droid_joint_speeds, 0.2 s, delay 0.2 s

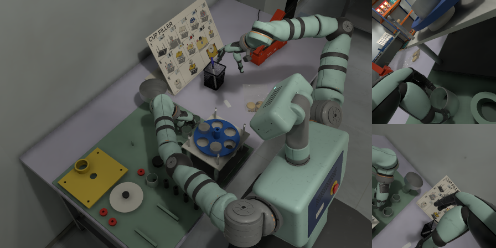R joints 150 93 -104 123 -111 90 -147, 475 -240 1096, 0 0 -100, 100 0 0, 81, tips 13 -10 103, 18 89 104, 3 90 105. L joints 89 8 -46 38 124 -102 -47, 563 -90 799, 0 0 -100, 50 87 0, 26, tips 13 -12 105, 12 -65 105, 5 -36 62. Torso joints 149. Base. Camera -29 643 1993, 40 -49 -78, -78 -62 -1

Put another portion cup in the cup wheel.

[0.00, 0.00, 0.00, 0.00, 0.00, 0.00, 0.00, 0.00, 0.000, 0.000, 0.000, 0.000, 0.000, 0.000, 0.000, 0.000, 0.000, 0.01, 0.07, 0.01, 0.15, 0.05, -0.06, 0.15, 0.88, 0.005, -0.015, -0.001, 0.000, 0.000, 0.000, 0.000, 0.000, -0.008, 0.000, 0.000, 0.000, 0.00]
